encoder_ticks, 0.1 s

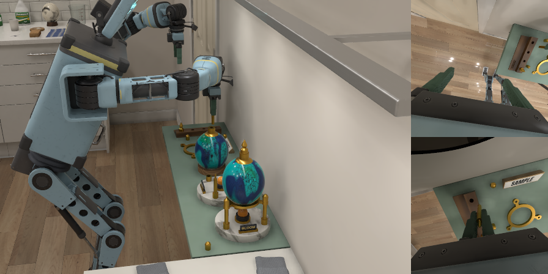R joints 117 0 -91 67 90 -89 67, 548 46 909, 0 -1 -100, -1 -100 1, 11. L joints 141 63 -90 112 -72 105 -128, 435 320 1078, 0 0 -100, 0 -100 0, 110. Torso joints 396. Base. Camera 176 -1940 1694, 15 90 -41, 99 -17 -1
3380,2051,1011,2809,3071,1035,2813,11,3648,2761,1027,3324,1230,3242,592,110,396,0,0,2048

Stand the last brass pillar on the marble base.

3393,2164,1012,2981,3085,1028,2872,0,3647,2761,1027,3325,1229,3241,591,110,397,0,0,2048
